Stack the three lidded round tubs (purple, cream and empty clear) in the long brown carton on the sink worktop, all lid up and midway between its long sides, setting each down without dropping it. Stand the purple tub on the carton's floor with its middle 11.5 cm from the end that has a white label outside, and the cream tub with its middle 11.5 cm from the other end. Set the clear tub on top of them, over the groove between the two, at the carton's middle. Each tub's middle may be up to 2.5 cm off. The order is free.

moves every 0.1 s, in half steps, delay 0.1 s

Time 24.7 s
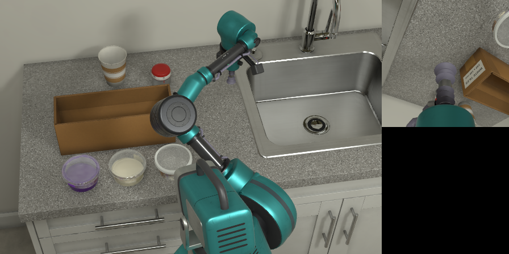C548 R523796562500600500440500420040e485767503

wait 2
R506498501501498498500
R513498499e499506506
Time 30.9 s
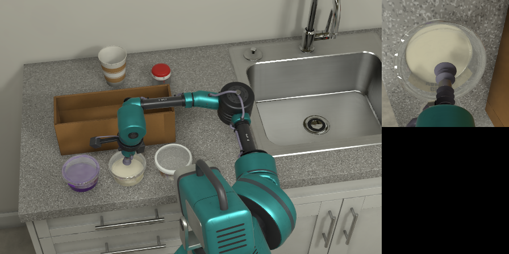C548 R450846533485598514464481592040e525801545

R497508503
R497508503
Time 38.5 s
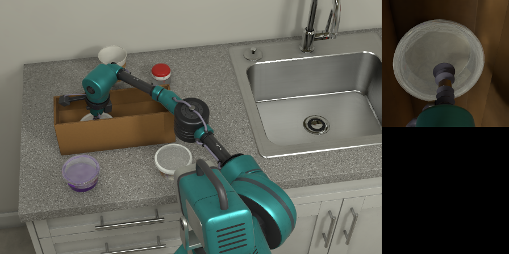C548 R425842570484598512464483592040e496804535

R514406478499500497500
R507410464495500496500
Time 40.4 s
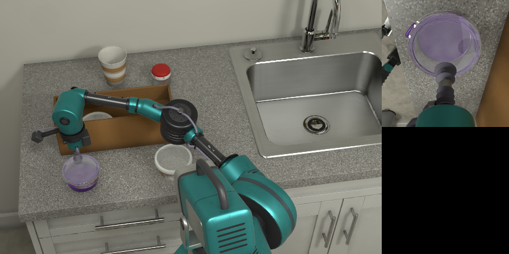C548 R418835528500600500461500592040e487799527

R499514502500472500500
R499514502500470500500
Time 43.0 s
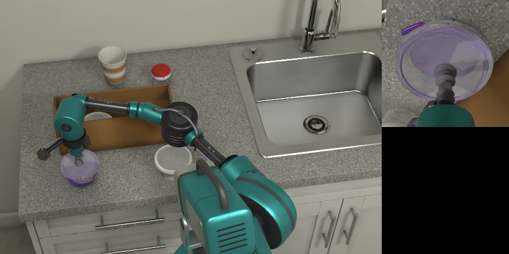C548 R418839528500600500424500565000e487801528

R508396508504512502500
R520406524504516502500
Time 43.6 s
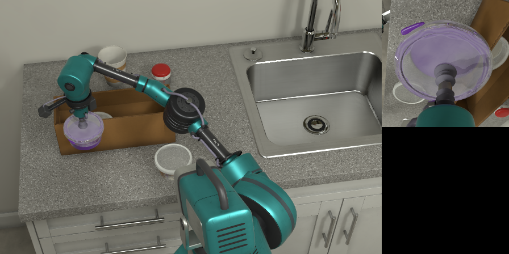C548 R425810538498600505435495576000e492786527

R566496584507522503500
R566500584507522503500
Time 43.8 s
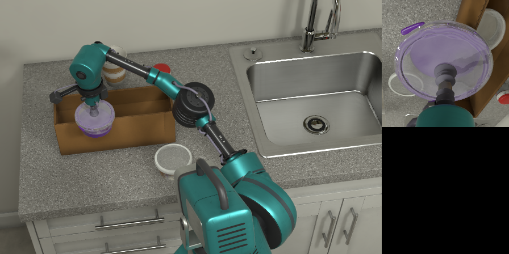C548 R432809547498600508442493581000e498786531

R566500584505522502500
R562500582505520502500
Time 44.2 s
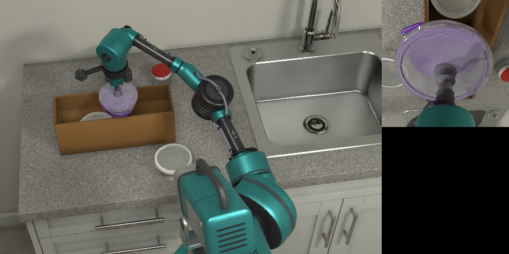C548 R447809566497599513457487589000e510787537

R528500536504508502500
R514500517
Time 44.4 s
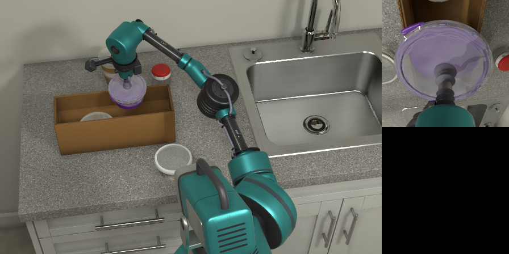C548 R452808572498599514462486591000e513787538

R505500504
R500500500
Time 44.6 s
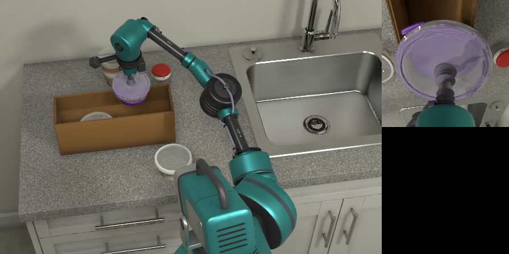C548 R454809575497599515463485592000e514787539

hold
R500502500
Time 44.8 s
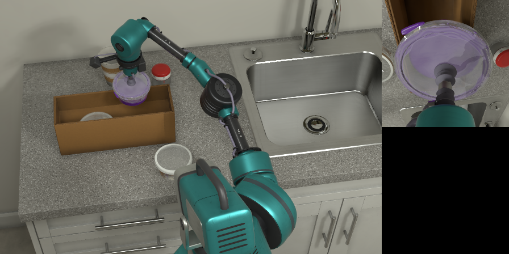C548 R454809575497599516463485592000e514787539

R503516499
R503534499499500502500
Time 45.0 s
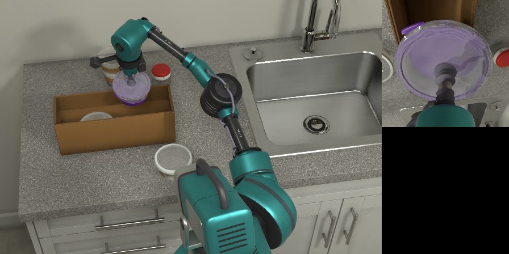C548 R454809575497599516463485592000e514787539

R503548499
R500552500
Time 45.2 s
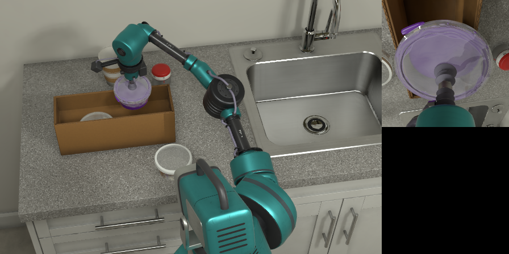C548 R454814575497599515463485592000e516789540

R500548500
R500540500502500501500
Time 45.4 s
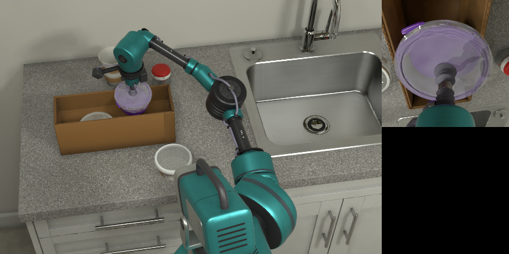C548 R454820575497599515463485592000e518792542

R501530498507500503500e519506506
R502522496512500503500
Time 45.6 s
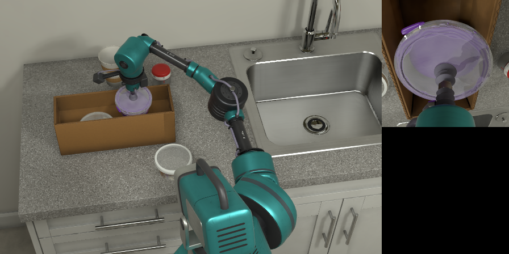C548 R454824575496599517463483591000e519794543

R502516495514500502500
R500516496513500501500
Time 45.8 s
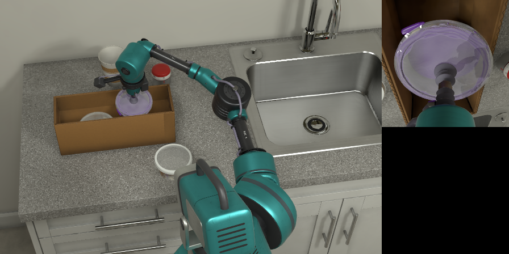C548 R454826574495598522463478590000e522794543

R499520497
R500528500502500501500
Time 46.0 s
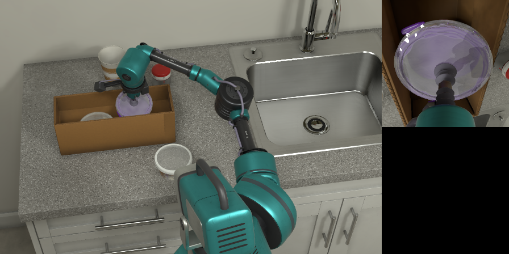C548 R454828574495596526464474589000e523795544

R499538502
R501544503498500499500
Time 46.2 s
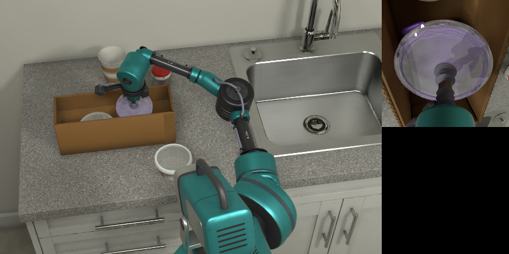C548 R454831574494596526464474589000e524796544

R501542503490500498500
R499536502484500497500
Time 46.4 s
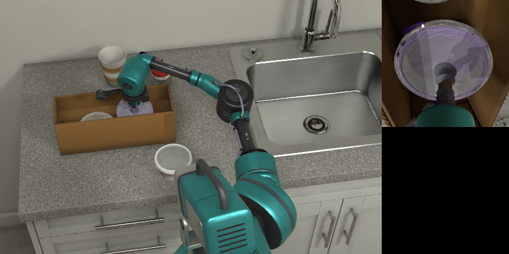C548 R454836574495597525463475590000e524798545

R500530500477500497500
R500526500473500497500
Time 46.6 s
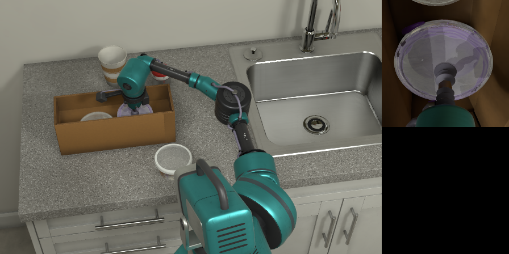C548 R454840574496598518463482591000e523800545

R500522500475498498500
R500518500481500498500
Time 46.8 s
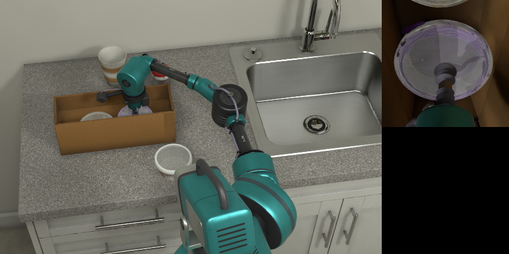C548 R454843574497600507463492593000e521802545

R500512500487500499500
R500508500
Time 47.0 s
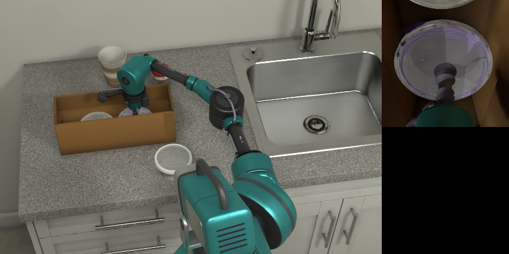C548 R454845574498600501463499593000e519804545

hold
R500502500501500498530
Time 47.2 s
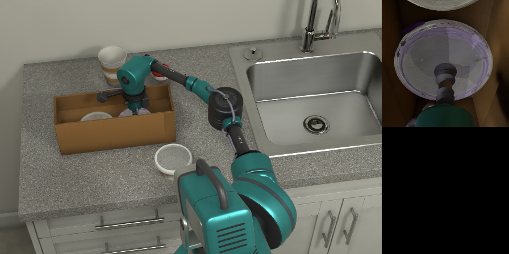C548 R454845574498600499463500593000e518805545

hold
hold
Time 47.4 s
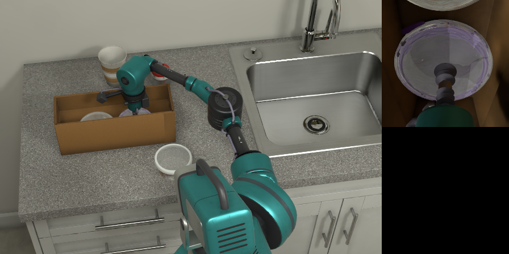C548 R454845574499600500463500593000e518805544

hold
hold
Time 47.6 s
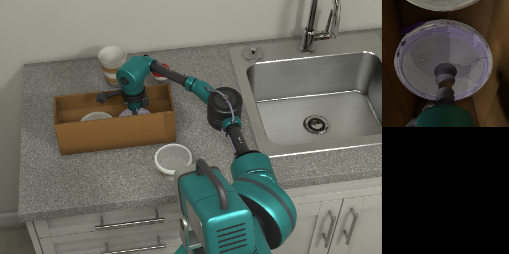C548 R454845574499600500463500593040e518805544

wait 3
R502486501
R502466501
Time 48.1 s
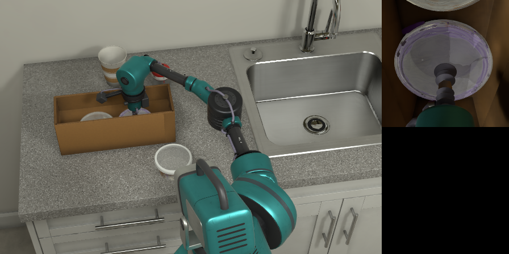C548 R454845574499600500463500593040e518805544

R500442500
R501422498
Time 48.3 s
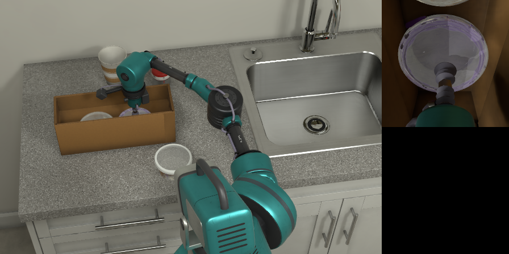C548 R454840574499600500463500593040e518803544

R505410494
R513412486
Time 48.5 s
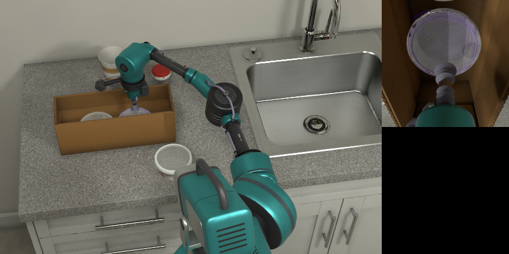C548 R455831574499600500463500593040e517799543

R530432463
R546454442
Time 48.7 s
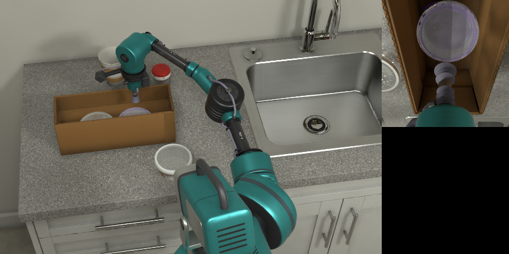C548 R456822572499600500462500593040e517795542

R556476429e578494511
R558494423e577498508
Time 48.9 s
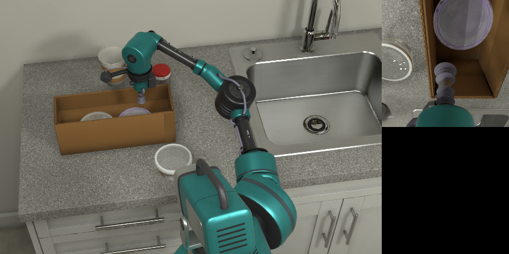C548 R462818565498600500462499593040e524793544

R559504421e572506506
R558510423499500497500e564516504
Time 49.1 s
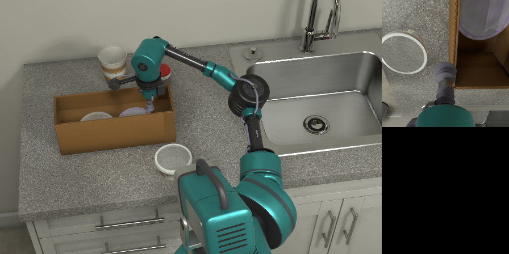C548 R468818556499600501462499593040e533793544

R555522426e556522503
R551540431e550524500
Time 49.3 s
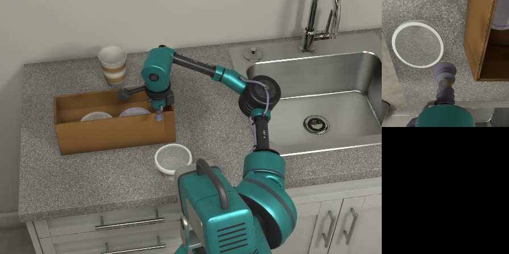C548 R475819548499600501462498593040e540794545

R539558447e544526500
R525566468
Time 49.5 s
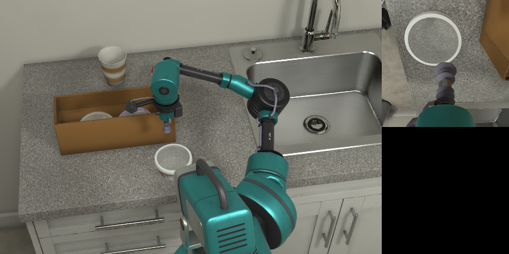C548 R480824541499600501462499593040e546797545

R511558485
R504542495
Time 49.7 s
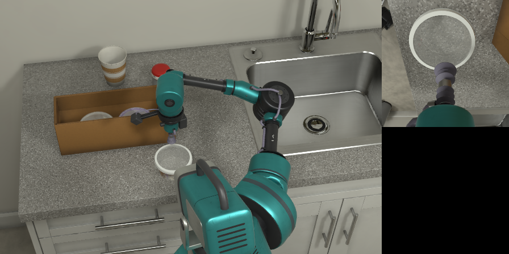C548 R482831538500600501462499593040e550800545

R501522498
hold
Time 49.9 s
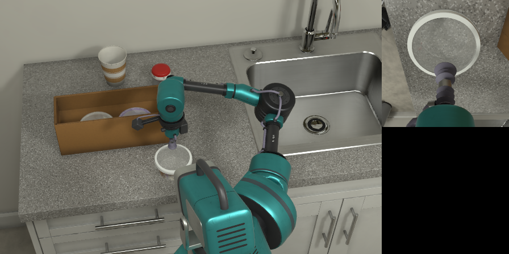C548 R482835538500600500462500593040e551802545

hold
hold
R500514500
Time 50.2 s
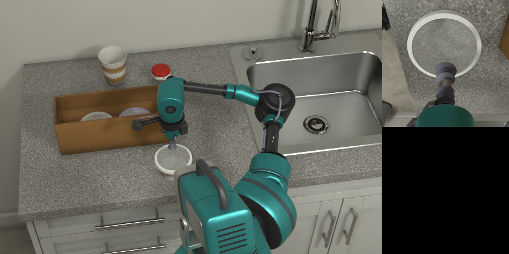C548 R482835538500600500462500593040e551802545

R500530500
R502540501
